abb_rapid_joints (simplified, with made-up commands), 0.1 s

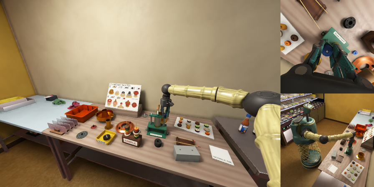R joints 118 41 61 83 -69 -83 -149, 853 -286 1009, 0 -1 -100, -8 100 -1, 28. Torso joints 561. Base. Camera 143 -8 1453, 94 -8 -32, -8 -100 0
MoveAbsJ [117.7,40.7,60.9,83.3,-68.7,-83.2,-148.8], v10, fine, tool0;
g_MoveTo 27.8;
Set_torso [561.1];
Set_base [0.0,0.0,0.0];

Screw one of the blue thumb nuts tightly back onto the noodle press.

MoveAbsJ [119.1,40.1,58.3,83.4,-67.4,-81.7,-122.7], v150, fine, tool0;
g_MoveTo 18.9;
